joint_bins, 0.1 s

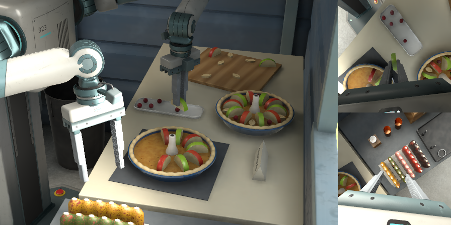R joints 117 65 -102 105 -86 95 -112, 577 -454 219, 15 -9 -99, -50 -87 0, 80. L joints 105 30 -104 116 -81 80 61, 517 106 101, -1 1 -100, 38 92 1, 15. Torso joints 634. Base. Camera 1140 -1304 958, -37 78 -51, 90 43 1

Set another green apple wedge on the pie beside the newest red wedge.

128 128 128 128 128 128 128 160 128 116 130 122 130 128 144 26 128 128 128 128
